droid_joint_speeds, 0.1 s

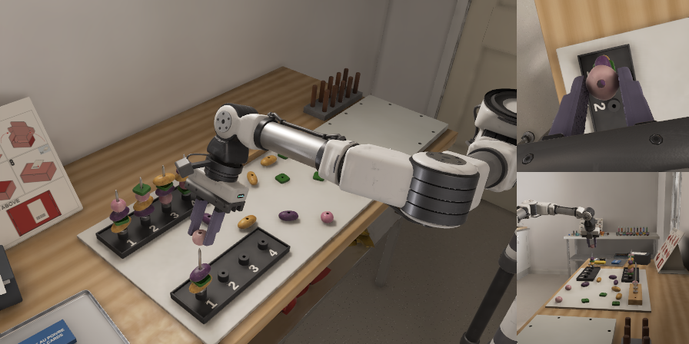R joints -82 107 95 100 -81 -84 83, 696 362 1005, 9 41 -91, 98 -21 0, 30. Torso joints 665. Base. Camera 304 924 1643, 36 -73 -58, -88 -47 5

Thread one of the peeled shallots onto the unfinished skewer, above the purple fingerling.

[-0.02, -0.01, 0.00, -0.02, 0.01, 0.01, 0.04, 0.74, 0.001, 0.000, 0.000, 0.00]
